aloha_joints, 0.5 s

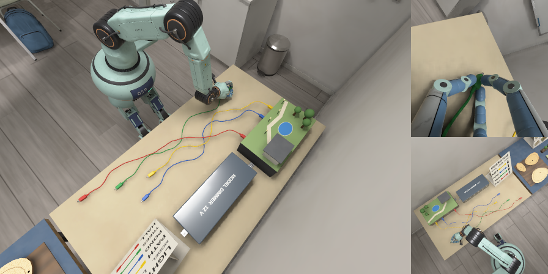R joints -16 53 111 -78 -56 70, 393 346 18, 1 87 -50, 87 24 43, 12, tips 0 -14 147, 10 6 147, -13 9 147. Torso joints 280. Base. Camera 760 -341 880, -26 37 -89, 74 67 6
[-0.287, 0.925, 1.934, -1.367, -0.975, 1.218, 0.08, 0.000, -0.014, 0.147, 0.010, 0.006, 0.147, -0.013, 0.009, 0.147, 0.280, 0.000, 0.000, 0.000]

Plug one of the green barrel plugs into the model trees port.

[-0.287, 0.927, 1.932, -1.367, -0.974, 1.219, 0.00, 0.000, -0.005, 0.142, -0.003, -0.001, 0.140, -0.001, 0.000, 0.140, 0.280, 0.000, 0.000, 0.000]
